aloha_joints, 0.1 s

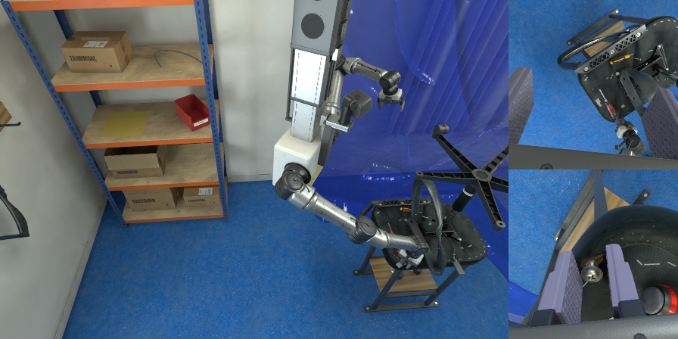R joints 67 -3 -98 31 -98 67 139, 637 -28 97, 0 0 -100, -98 21 0, 24. L joints 35 124 -5 128 115 -90 -67, 282 451 640, 25 22 -94, 97 -9 24, 94. Torso joints 372. Base. Camera 385 -1086 1585, -37 60 -72, 86 51 -1
[0.606, 2.172, -0.079, 2.232, 2.008, -1.571, -1.161, 1.00, 1.164, -0.050, -1.704, 0.548, -1.704, 1.167, 2.433, 0.26, 0.372, 0.000, 0.000, 0.000]

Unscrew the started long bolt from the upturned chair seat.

[0.606, 2.172, -0.079, 2.232, 2.008, -1.571, -1.162, 1.00, 1.162, -0.052, -1.695, 0.545, -1.713, 1.172, 2.841, 0.14, 0.372, 0.000, 0.000, 0.000]
